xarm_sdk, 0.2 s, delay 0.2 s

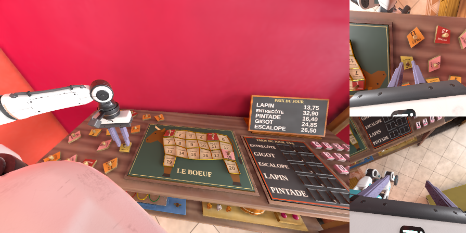R 335 -382 269, 0 0 -100, 0 -100 0, 128. L 285 447 39, 0 0 -100, -65 76 0, 28. Base. Head 36 38. Camera 140 51 467, 64 46 -62, 59 -81 0
right.set_servo_cartesian([335.1, -382.2, 269.0, 180.0, 0.0, -0.1])
right.set_gripper_position(850)
left.set_servo_cartesian([285.2, 447.2, 39.3, 179.9, 0.1, -139.5])
left.set_gripper_position(189)
base.move(0.0, 0.0, 0.0)
head.move(36.0, 38.0)

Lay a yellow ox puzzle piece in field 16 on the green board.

left.set_servo_cartesian([284.6, 446.8, 26.2, 179.9, 0.1, -139.5])
head.move(35.8, 38.0)
